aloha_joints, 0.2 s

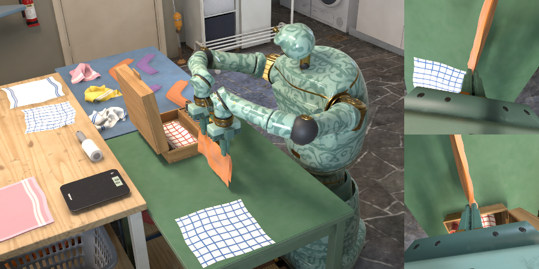R joints 122 21 -90 90 143 -116 18, 542 -70 963, 1 1 -100, 100 -1 1, 2. L joints 122 25 -91 90 144 -118 15, 548 97 963, -1 0 -100, -100 0 1, 2. Torso joints 181. Base. Camera 1260 1426 1966, -36 -77 -52, -89 46 -5
[2.131, 0.432, -1.589, 1.567, 2.521, -2.055, 0.270, 0.02, 2.128, 0.373, -1.577, 1.566, 2.494, -2.031, 0.317, 0.02, 0.181, 0.000, 0.000, 0.000]

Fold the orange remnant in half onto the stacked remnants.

[2.190, 0.449, -1.595, 1.617, 2.590, -2.069, 0.314, 0.05, 2.186, 0.385, -1.581, 1.614, 2.562, -2.043, 0.362, 0.05, 0.181, 0.000, 0.000, 0.000]
